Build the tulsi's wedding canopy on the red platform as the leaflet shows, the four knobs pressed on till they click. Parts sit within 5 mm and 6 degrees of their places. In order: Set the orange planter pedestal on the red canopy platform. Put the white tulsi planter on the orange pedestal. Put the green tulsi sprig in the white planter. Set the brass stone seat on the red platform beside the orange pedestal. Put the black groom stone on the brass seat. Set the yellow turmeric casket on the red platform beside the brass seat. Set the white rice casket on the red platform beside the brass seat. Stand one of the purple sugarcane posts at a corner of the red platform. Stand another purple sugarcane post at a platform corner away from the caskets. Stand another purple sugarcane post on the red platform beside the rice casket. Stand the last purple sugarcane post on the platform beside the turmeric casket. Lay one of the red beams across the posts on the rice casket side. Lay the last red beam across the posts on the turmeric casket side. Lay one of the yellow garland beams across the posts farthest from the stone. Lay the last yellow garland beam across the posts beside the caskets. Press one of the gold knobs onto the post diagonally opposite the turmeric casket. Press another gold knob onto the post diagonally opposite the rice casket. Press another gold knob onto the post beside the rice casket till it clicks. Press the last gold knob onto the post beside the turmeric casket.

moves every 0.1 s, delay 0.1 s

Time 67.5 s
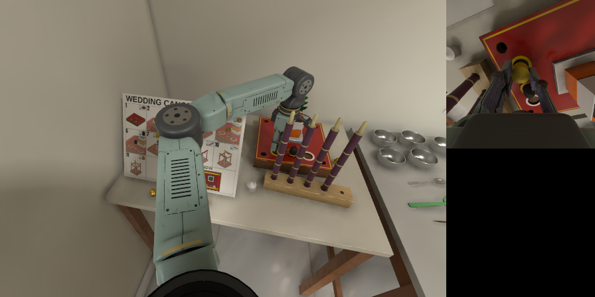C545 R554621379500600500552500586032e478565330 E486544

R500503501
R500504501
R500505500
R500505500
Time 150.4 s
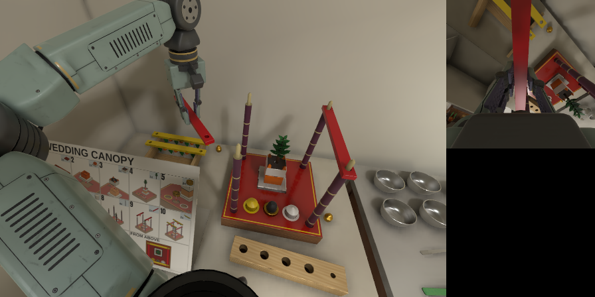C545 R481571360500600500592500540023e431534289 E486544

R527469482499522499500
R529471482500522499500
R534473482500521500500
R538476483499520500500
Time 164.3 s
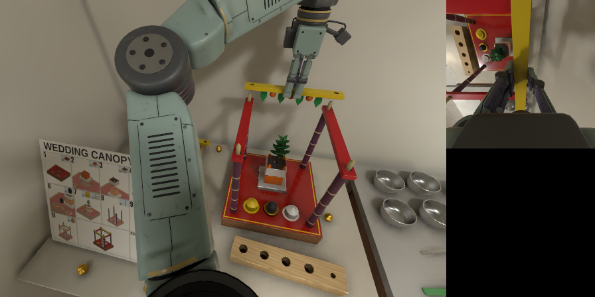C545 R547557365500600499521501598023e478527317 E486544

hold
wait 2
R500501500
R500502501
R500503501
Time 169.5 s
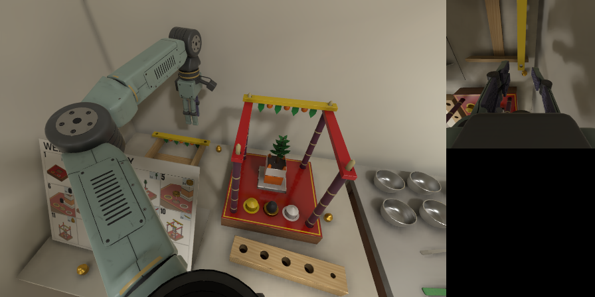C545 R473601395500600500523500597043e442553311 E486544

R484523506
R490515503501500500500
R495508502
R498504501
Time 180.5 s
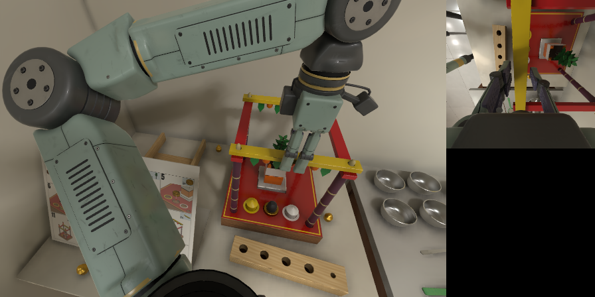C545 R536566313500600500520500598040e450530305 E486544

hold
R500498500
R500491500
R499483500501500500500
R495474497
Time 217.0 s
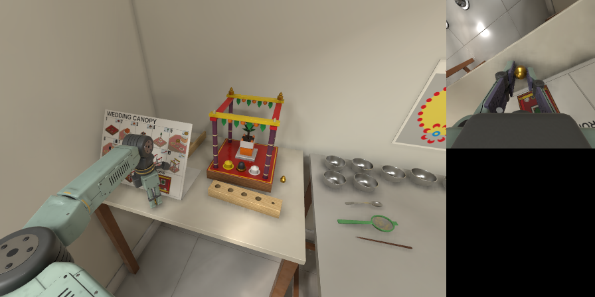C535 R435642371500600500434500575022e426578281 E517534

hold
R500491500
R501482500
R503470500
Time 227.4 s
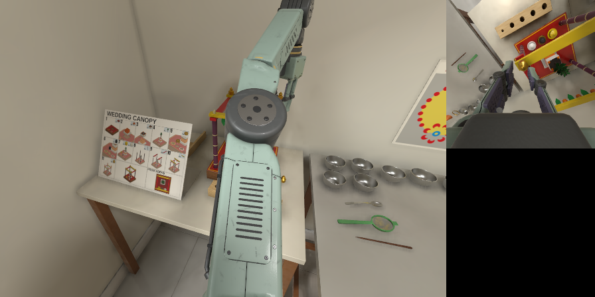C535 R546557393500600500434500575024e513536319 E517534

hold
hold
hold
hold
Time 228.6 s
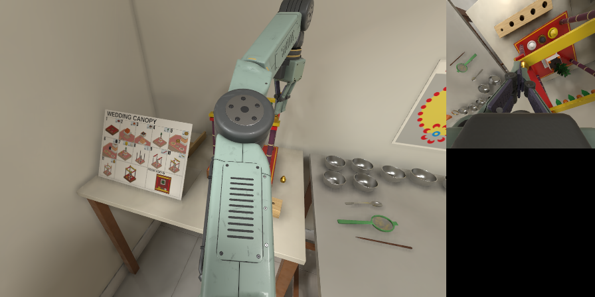C535 R546558393500600501434499575000e509536320 E517534

R501509501
R500511502
R500513502
R500515503
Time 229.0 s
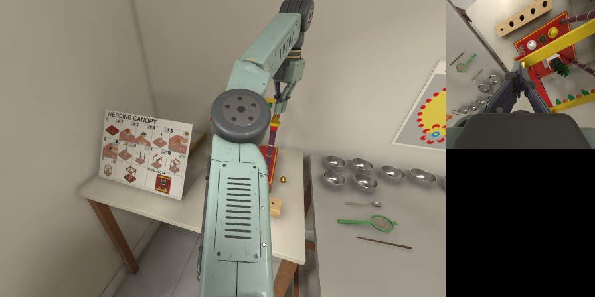C535 R546559393500600502434499575000e508536320 E517534

R500517503
R500518503
R501502503499500500500
hold
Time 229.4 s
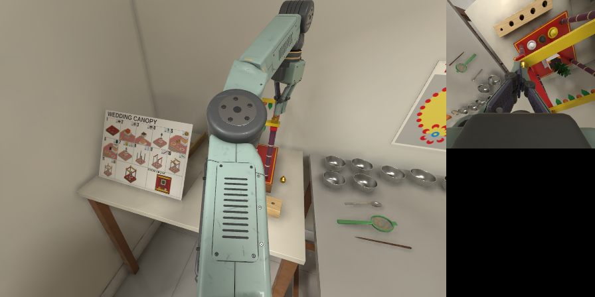C535 R546559393500600502434499575000e506537320 E517534

hold
hold
hold
hold
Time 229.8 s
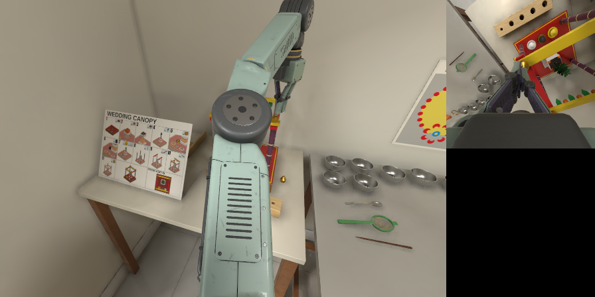C535 R546559393500600502434499575000e508536320 E517534

R500502501499500500500
R500499500
R501493499499500499500
R503486496499500499500
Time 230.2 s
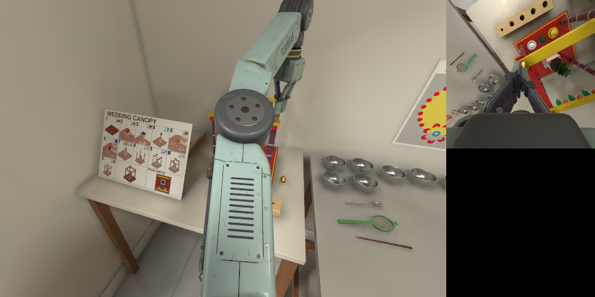C535 R546558393501600500434500575000e510536319 E517534

R509485485e499488493
R516490473499502500540e480486493
R521498463499505501540
R528506458499508502540
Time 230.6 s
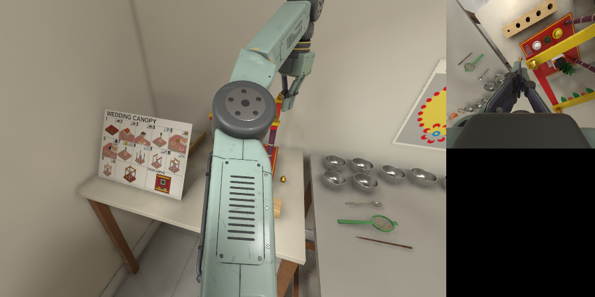C535 R551554385501600499435501576000e508532317 E517534

R532519463498510502540
R532531472497513502534
R526543492497515503500
R519550510497516504500
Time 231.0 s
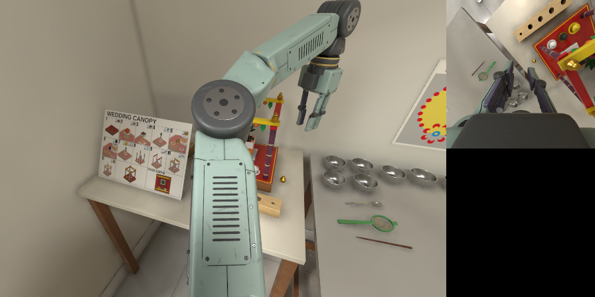C535 R563562372497600498448500585032e501532317 E517534

R512552523497516504500
R508551527498516503500
R505549528499516503500
R504549527499516504500
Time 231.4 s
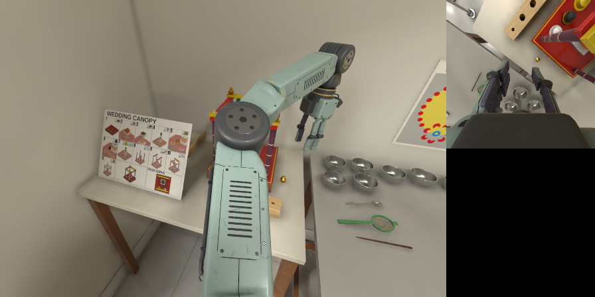C535 R568586382490599495471502596044e511546324 E517534

R504552527499516505500
R504552526500515504500
R504552525501514503500
R503549523501513503500
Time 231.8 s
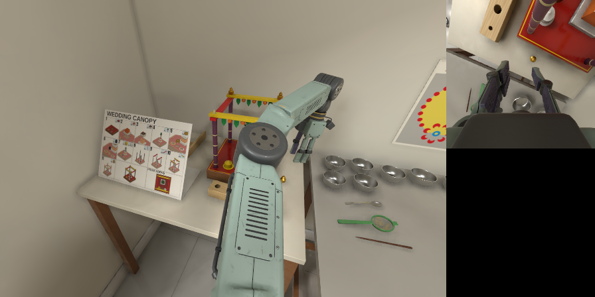C535 R569605391484599496490502599044e519555326 E517534

R503544519501510503500
R502538516501507502500
R502528512501504501500
R500517508501503500500
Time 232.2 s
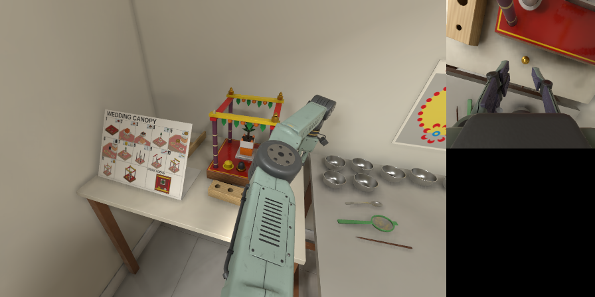C535 R570623399480598499503502600044e528566327 E517534

R501509504
R499504502
hold
R500500500
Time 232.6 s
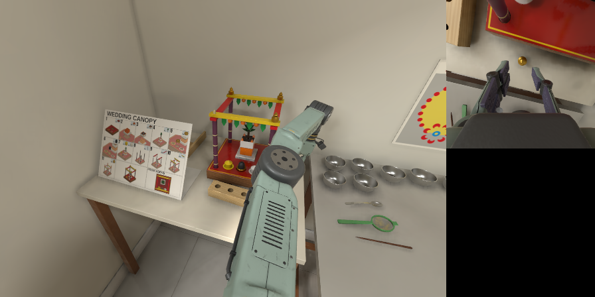C535 R571626400480598500505501600044e530569327 E517534

hold
hold
R498509502
R496518503501500500500
R495523503
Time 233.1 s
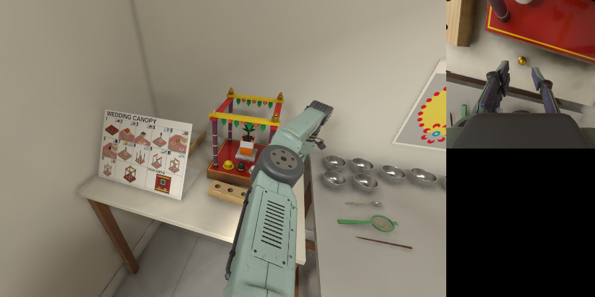C535 R570627400480598500505501600044e530569327 E517534

R496521502
R496518502
R496517501
R496515500
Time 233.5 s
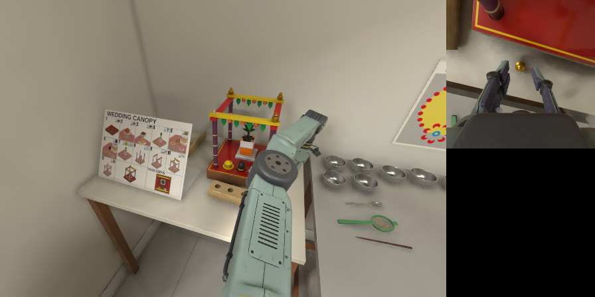C535 R569636401480598501505500600044e528573328 E517534

R498512500
R499507500
hold
hold
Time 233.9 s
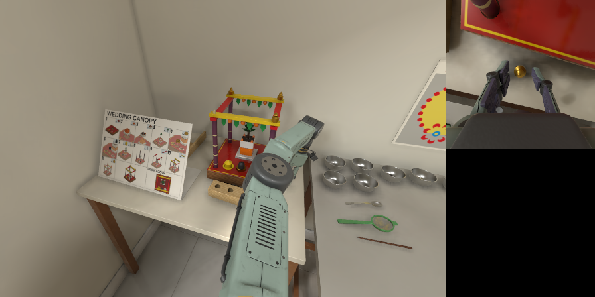C535 R568641401480598501505500600044e526576328 E517534

R500500500500500500460
R500500500500500500460
R500500500500500500460
R500500500500500500464
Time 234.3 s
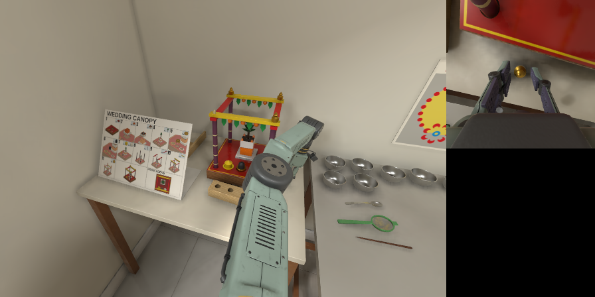C535 R567641401480598501505500600032e526576328 E517534

hold
hold
hold
hold
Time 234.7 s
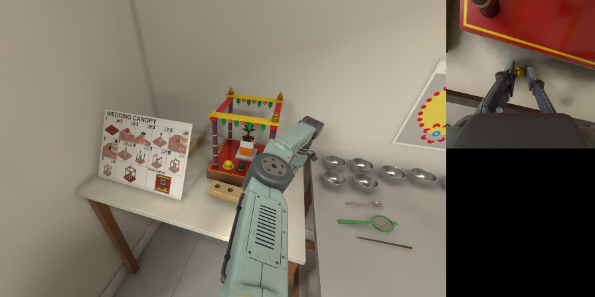C535 R567641401480598501505500600022e526576328 E517534

hold
hold
R500491500
R500481499500502500500
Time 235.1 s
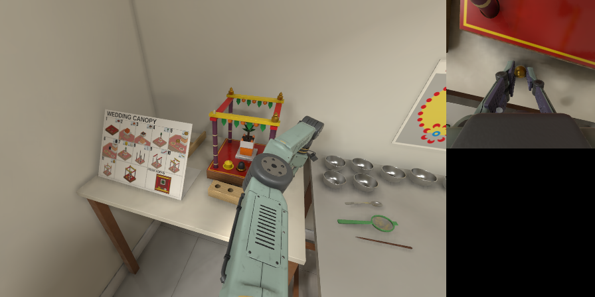C535 R567641401480598501505500600022e526576328 E517534

R500471497500504500500
R501465493500505500500
R501459486500507500500
R501454478500510500500
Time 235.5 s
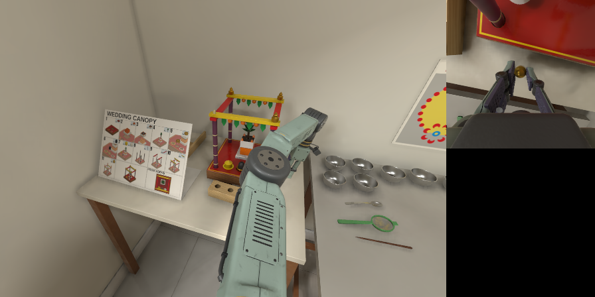C535 R568631400480598502509500600022e523570328 E517534

R496455470500512500500
R492458465499513500500
R485459465499514500500
R479459467498515500500
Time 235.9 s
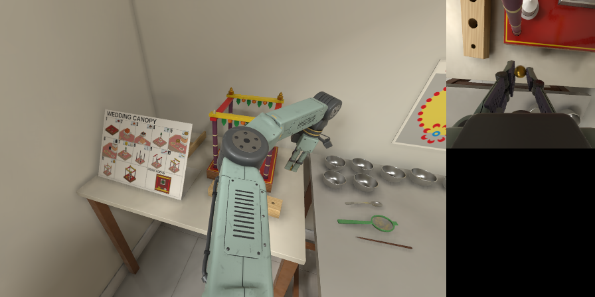C535 R566613389481598507526499597022e508556328 E517534

R473460472498516501500
R471461478499516501500
R468461485499517500500
R465461490499517500500
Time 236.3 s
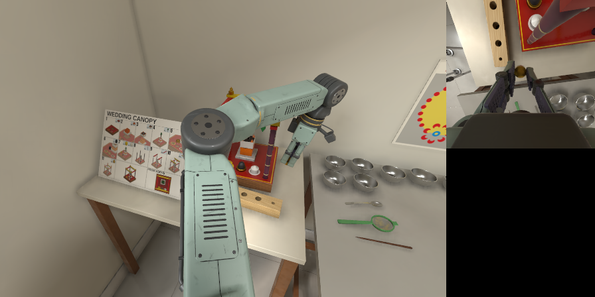C535 R556596377482598511547499588022e491545322 E517534

R463462497499517500500
R462463502499517500500
R461465508499517501500
R461467513499517501500
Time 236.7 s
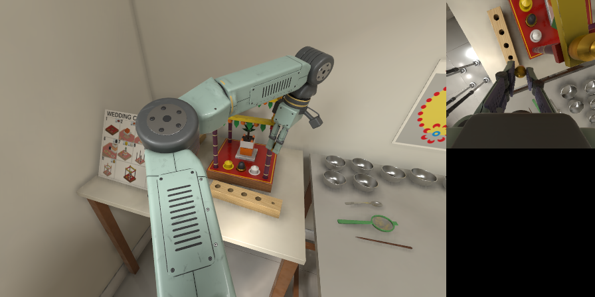C535 R541580375486598514567499574022e478538315 E517534

R461469518500517500500
R460470522500516500500
R461473526500516501500
R461474530500516501500
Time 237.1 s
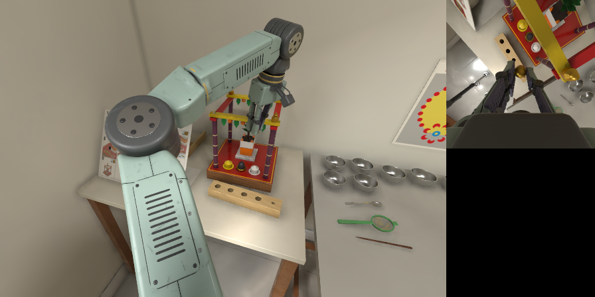C535 R525566382490598517583499556022e471536311 E517534

R461477532501515500500
R461479534501514500500
R462484536501513501500
R464490536501511501500
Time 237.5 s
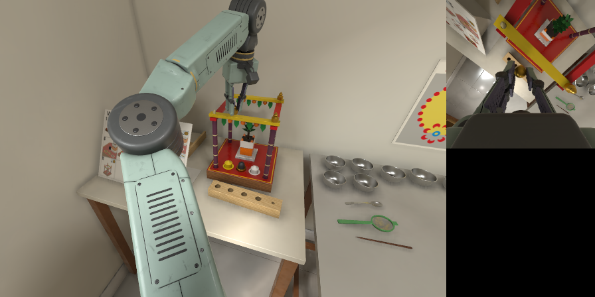C535 R509556395494598518593499536022e474535312 E517534

R469499532501508501500
R476507526501506501500
R486512517501504501500
R494512508501502501500
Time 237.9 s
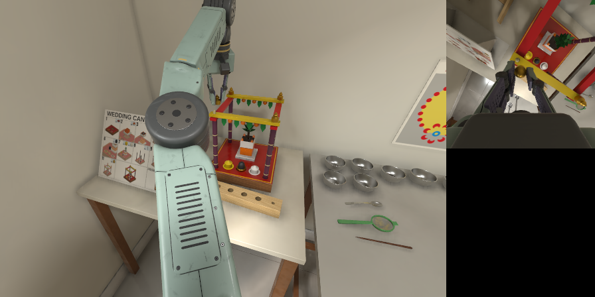C535 R495555408496598519597499524022e485537317 E517534

R498509503
R500505501500501500500
hold
hold
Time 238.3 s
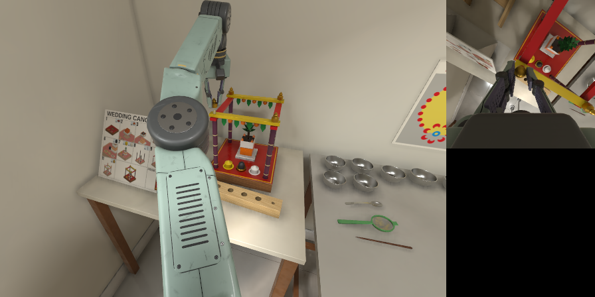C535 R493559410496598520598500522022e483539317 E517534

hold
R501501500
R501502500
R501504500
R501504500
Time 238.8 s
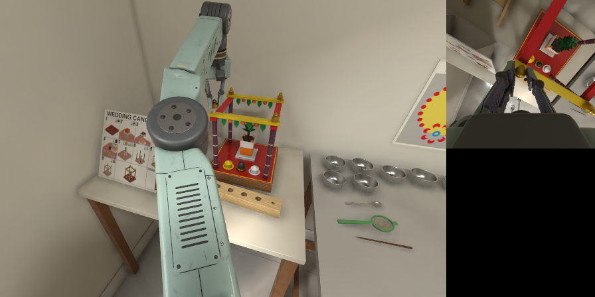C535 R494559410496598520598500521022e483539317 E517534

R501504500
R501505500
R500506500
R499506500499500500500
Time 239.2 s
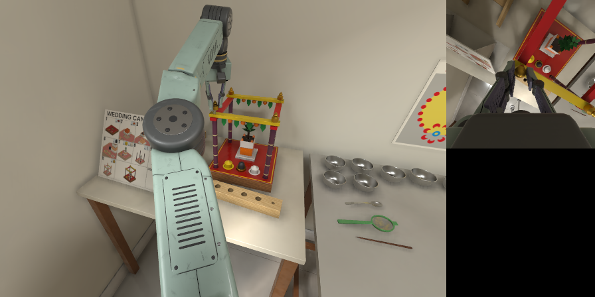C535 R494561410496598520598500521022e481540317 E517534

R500505500
R501505500
R500506500
R500506500
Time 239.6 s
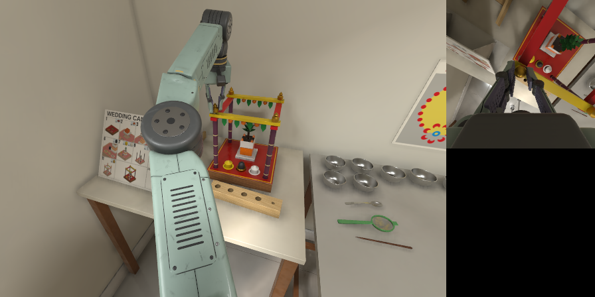C535 R494563410496598519598500521022e480541318 E517534

R500506500
R500507500
R499509501
R500511502
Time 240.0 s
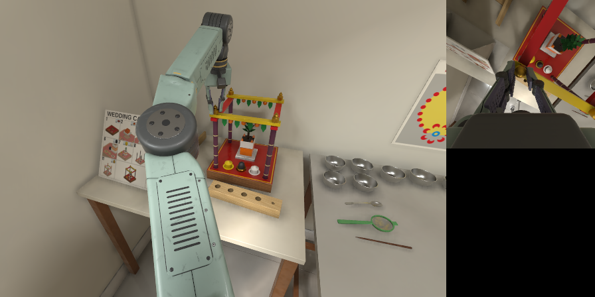C535 R494565410495598520598500522022e478541317 E517534

R500512502
R500502502500500500500
R499501502499500500500
hold
